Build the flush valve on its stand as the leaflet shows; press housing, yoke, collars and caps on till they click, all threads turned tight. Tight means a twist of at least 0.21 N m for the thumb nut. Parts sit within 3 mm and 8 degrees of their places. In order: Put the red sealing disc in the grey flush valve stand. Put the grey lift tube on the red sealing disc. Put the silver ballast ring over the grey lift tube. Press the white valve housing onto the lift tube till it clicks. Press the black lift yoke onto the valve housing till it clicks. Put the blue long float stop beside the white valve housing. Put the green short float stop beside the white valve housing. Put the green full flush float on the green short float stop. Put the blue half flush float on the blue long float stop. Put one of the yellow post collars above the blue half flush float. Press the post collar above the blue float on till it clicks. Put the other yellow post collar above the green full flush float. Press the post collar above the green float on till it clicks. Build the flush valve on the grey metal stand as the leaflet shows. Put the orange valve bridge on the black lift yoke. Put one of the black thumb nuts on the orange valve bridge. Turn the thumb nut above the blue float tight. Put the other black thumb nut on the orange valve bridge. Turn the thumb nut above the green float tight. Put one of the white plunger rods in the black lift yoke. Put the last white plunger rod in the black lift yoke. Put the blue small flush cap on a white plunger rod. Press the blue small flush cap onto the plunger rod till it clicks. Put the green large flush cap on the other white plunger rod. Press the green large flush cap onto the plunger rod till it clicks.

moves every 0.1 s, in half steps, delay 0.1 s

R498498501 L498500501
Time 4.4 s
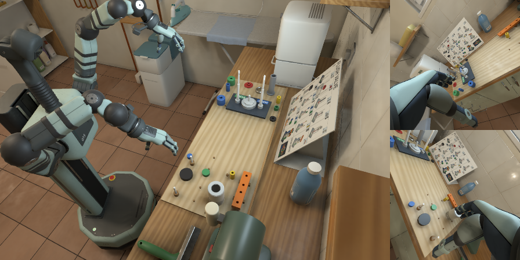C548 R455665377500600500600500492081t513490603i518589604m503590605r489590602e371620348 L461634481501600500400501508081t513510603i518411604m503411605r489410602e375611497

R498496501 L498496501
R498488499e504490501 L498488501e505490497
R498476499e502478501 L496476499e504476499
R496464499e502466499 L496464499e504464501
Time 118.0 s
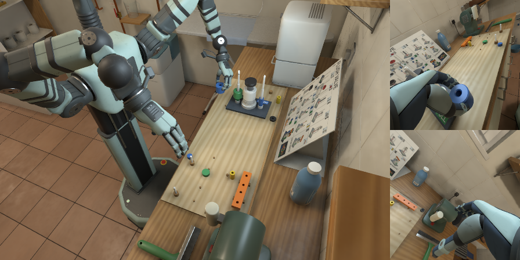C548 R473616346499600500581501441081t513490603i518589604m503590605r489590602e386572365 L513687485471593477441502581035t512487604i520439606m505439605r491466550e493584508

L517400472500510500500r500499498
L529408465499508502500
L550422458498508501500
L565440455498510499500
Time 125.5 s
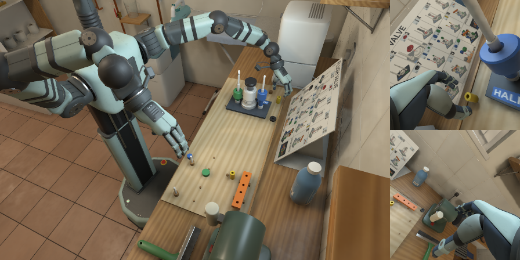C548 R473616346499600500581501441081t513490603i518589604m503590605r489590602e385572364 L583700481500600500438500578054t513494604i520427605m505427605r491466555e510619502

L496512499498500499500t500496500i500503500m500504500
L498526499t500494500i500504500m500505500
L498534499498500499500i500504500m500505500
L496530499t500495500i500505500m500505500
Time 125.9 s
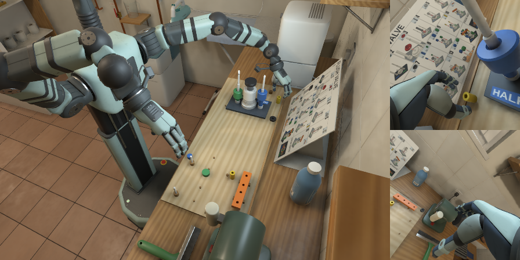C548 R473616346499600500581500441081t513490603i518589604m503590605r489590602e385572364 L583703481500600499438501578049t513492604i520429606m505430605r491466555e510621502

L496524499t500496500i500505500m500505500
L496514499t500496500i500505500m500505500
L494510500t500496500i500505500m500505500
L496506499t500496500i500505500m500505500
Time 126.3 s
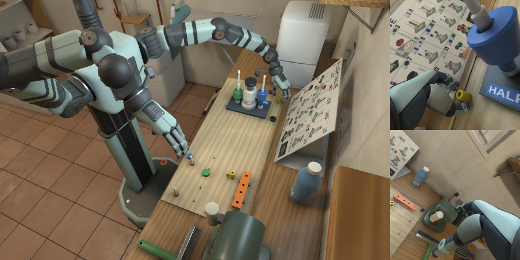C548 R473616346499600500581501441081t513490603i518589604m503590605r489590602e385572364 L583709481501600499438501578038t513486604i520435606m505436605r491466555e511626502

Lt500496500i500506500m500505500
Lt500496500i500506500m500505500
Lt500496500i500506500m500505500
Lt500496500i500506500m500505500
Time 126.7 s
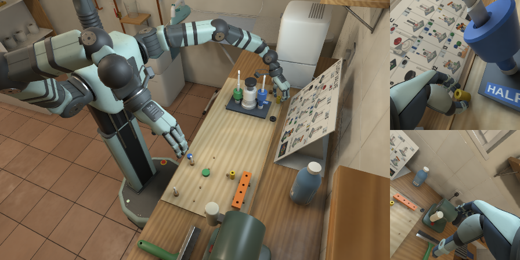C548 R473616346499600500581500441081t513490603i518589604m503590605r489590602e385572364 L583710481501600499438502578028t513482604i520442606m505442605r491466555e511628502

Lt500496500i500506500m500505500
Lt500496500i500506500m500505500
Lt500496500i500506500m500505500
Lt500496500i500506500m500505500
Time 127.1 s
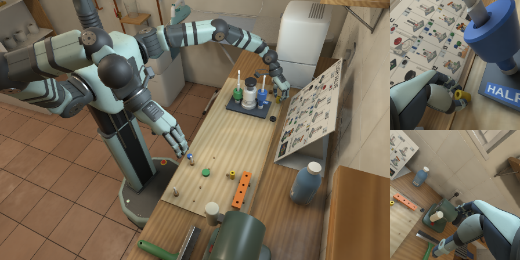C548 R473616346499600500581500441081t513490603i518589604m503590605r489590602e385572364 L583710481501600499438502578017t513478604i520448606m505448605r491466555e511628502

Lt500501500i500501499m500505500
Lm500506500
Lt500496499i500504498m500501499
Lt501487497i499508498m500502498r500500499
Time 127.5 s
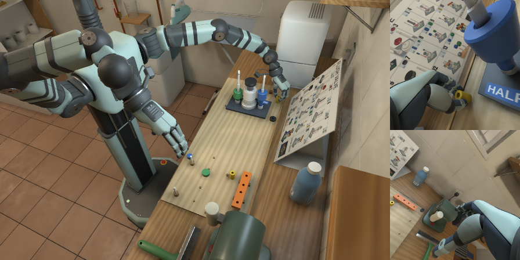C548 R473616346499600500581500441081t513490603i518589604m503590605r489590602e385572364 L583710481501600499438502578015t513479605i520450606m505453606r491466555e511628502

L496494501t501483496i499509498m500503497r500500497
L496476501t502482495i498509497m500506497
L496454499i498510497
L497438497499500498500t503483495i497511496m499507497r500500498
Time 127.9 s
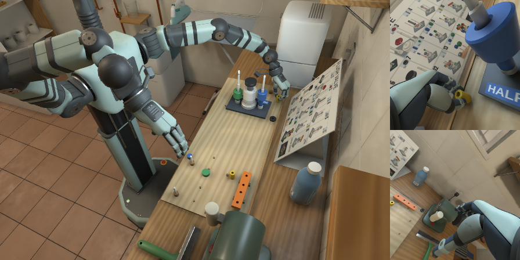C548 R473616346499600500581501441081t513490603i518589604m503590605r489590602e385572365 L583708481501600499438502578012t512476604i521451606m505452605r491466553e511626502

L496426499498502499500r500500498
L494414498500504500500t503482495r500500498
L492404498502508501500t504482494i497512496r500500498
L483400493502516501500t504481494r500499498
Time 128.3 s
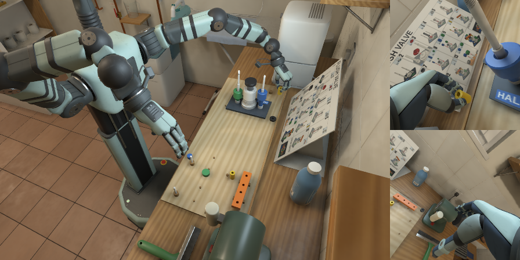C548 R473616346499600500581501441081t513490603i518589604m503590605r489590602e385572364 L583694481501600498439503579011t512476605i520452606m505453605r491466551e509615503

L470404489502520501500i498513495r500499498
L455410483501522502500r500499498
L446416478501524502500t503480493i497514494m500507496r500499498
L439420474500524500500t504478492i496514494m500508496
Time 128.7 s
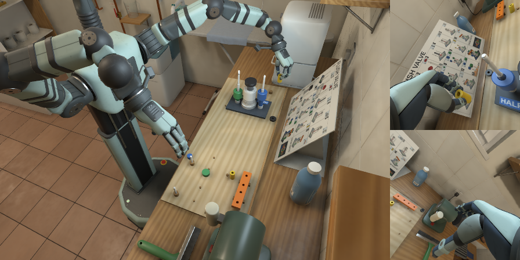C548 R473616346499600500581501441081t513490603i518589604m503590605r489590602e385572365 L578674479500600499450501587011t512476605i521452606m505453605r491465548e505601503

L436424471500524500500r500499499
L437432473501522502500
L442448477501518502500
L456476481501514502500t503481494i496513495m500507497
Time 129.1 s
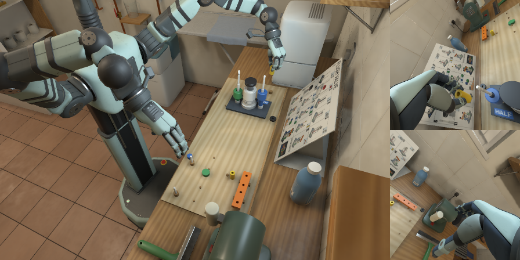C548 R473616346499600500581501441081t513490603i518589604m503590605r489590602e385572365 L566658473500600499465501594010t513475604i522452606m505453605r491464547e497588500

L470500487499510502500t503485495i496512495m500505497
L485508494500506500500
L494504498500502500500
Lm500505498
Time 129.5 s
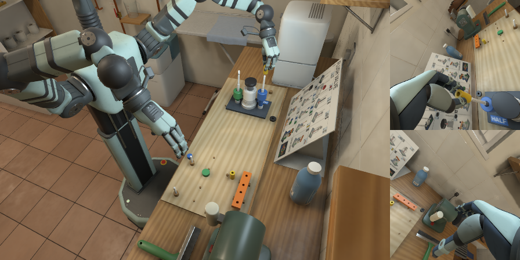C548 R473616345499600500581501441081t513490603i518589604m503590605r489590602e386572365 L560656469499600499473501596011t513476605i522452606m505453605r491464547e494584498

hold
L496498501
L497500503496500507500
L497504503492500512500
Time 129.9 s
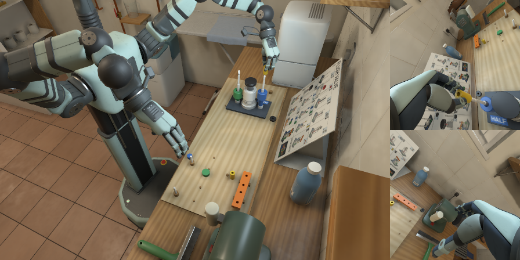C548 R473616346499600500581500441081t513490603i518589604m503590605r489590602e386572365 L560656469499600499473501596011t513476604i522452606m505453605r491464547e495584498

L499510504
L499512502
L496512499
L494510498
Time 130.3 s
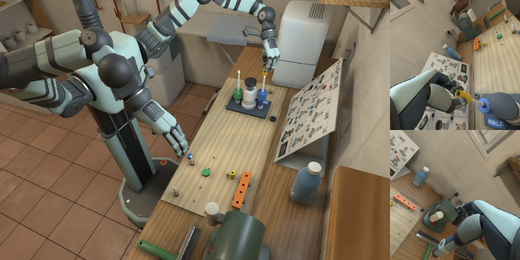C548 R473616346499600500581500441081t513490603i518589604m503590605r489590602e386572364 L560658470493600496473502596011t513476604i522452606m505453605r491464547e497588501

hold
hold
L498500501
hold
